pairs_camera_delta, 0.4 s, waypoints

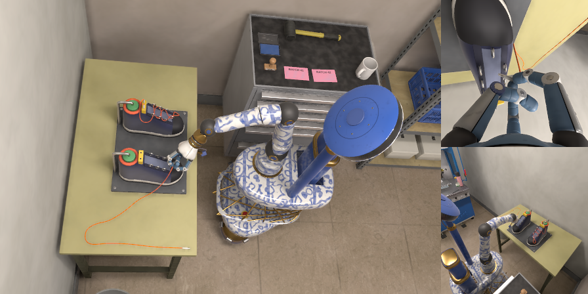R -208 84 1946, -64 65 41, -2 52 -85, 13, tips 0 28 100, 8 1 135, -8 1 134. Base. Camera 1962, 17 -43 -89

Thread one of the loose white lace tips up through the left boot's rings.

position x=+8 y=+10 z=+9 rotation rx=-6.2 ry=-6.3 rz=+0.9 grip=-13 thumb thumb_x=+0 thumb_y=+1 thumb_z=+0 index index_x=-10 index_y=-1 index_z=-6 middle middle_x=+11 middle_y=-1 middle_z=-7 | base forward=+0 left=+0 turn_left=+0.0
